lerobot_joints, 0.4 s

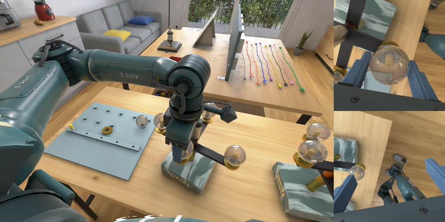R joints 161 85 -133 109 -75 115 -103, 330 -440 371, -1 -1 -100, -78 -62 1, 110. L joints 86 41 -83 126 -90 96 1, 341 122 224, 0 0 -100, -100 -9 0, 57. Torso joints 442. Base. Head 28 42. Camera 103 40 576, 66 35 -67, 47 -88 0
{"right_j1.pos": 160.6, "right_j2.pos": 84.7, "right_j3.pos": -133.3, "right_j4.pos": 108.8, "right_j5.pos": -75.5, "right_j6.pos": 114.6, "right_j7.pos": -103.5, "right_grip.pos": 100, "left_j1.pos": 86.2, "left_j2.pos": 40.8, "left_j3.pos": -82.7, "left_j4.pos": 126.5, "left_j5.pos": -89.6, "left_j6.pos": 95.8, "left_j7.pos": 0.9, "left_grip.pos": 52, "t1.pos": 441.5, "forward.pos": 0.0, "left.pos": 0.0, "turn_left.pos": 0.0, "pan.pos": 27.9, "tilt.pos": 42.1}

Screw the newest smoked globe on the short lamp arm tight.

{"right_j1.pos": 160.6, "right_j2.pos": 84.7, "right_j3.pos": -133.3, "right_j4.pos": 108.8, "right_j5.pos": -75.5, "right_j6.pos": 114.7, "right_j7.pos": -103.5, "right_grip.pos": 100, "left_j1.pos": 85.2, "left_j2.pos": 40.6, "left_j3.pos": -81.8, "left_j4.pos": 126.2, "left_j5.pos": -89.7, "left_j6.pos": 96.2, "left_j7.pos": -49.0, "left_grip.pos": 47, "t1.pos": 441.8, "forward.pos": 0.2, "left.pos": 0.1, "turn_left.pos": 0.0, "pan.pos": 27.9, "tilt.pos": 42.1}
